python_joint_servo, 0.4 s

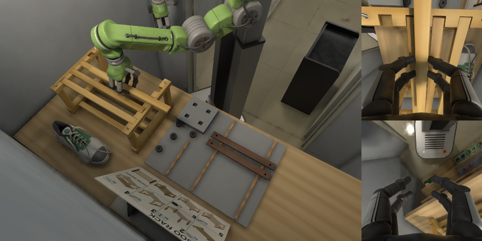R joints -17 -55 37 127 125 141 52, 222 -156 145, 0 0 -100, 0 100 0, 42, tips 18 -29 147, 18 29 147, -18 29 147, -18 -28 147. L joints 0 -24 83 56 115 153 -27, 467 201 227, 0 2 -100, 79 61 1, 20, tips 18 18 146, 18 -19 146, -18 -18 146, -18 18 146. Torso joints 830. Base. Camera 436 849 1024, -13 -48 -87, -94 33 -4
right.servo_j([-0.290, -0.952, 0.644, 2.222, 2.184, 2.464, 0.904])
right.gripper.move(0.042)
right.move_thumb(0.018, -0.029, 0.147)
right.move_index(0.018, 0.029, 0.147)
right.move_middle(-0.018, 0.029, 0.147)
right.move_ring(-0.018, -0.028, 0.147)
left.servo_j([-0.004, -0.419, 1.441, 0.974, 2.003, 2.664, -0.465])
left.gripper.move(0.020)
left.move_thumb(0.018, 0.018, 0.146)
left.move_index(0.018, -0.019, 0.146)
left.move_middle(-0.018, -0.018, 0.146)
left.move_ring(-0.018, 0.018, 0.146)
torso.move(0.830)
base.move(0.000, 0.000, 0.000)

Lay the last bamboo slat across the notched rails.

right.servo_j([-0.289, -0.953, 0.645, 2.222, 2.184, 2.464, 0.903])
right.move_index(0.018, 0.030, 0.147)
left.servo_j([-0.241, -0.325, 1.399, 0.904, 2.053, 2.616, -0.184])
left.gripper.move(0.005)
left.move_thumb(0.018, 0.001, 0.139)
left.move_index(0.018, 0.005, 0.135)
left.move_middle(-0.018, 0.006, 0.135)
left.move_ring(-0.018, -0.007, 0.135)
base.move(0.000, 0.000, -0.001)
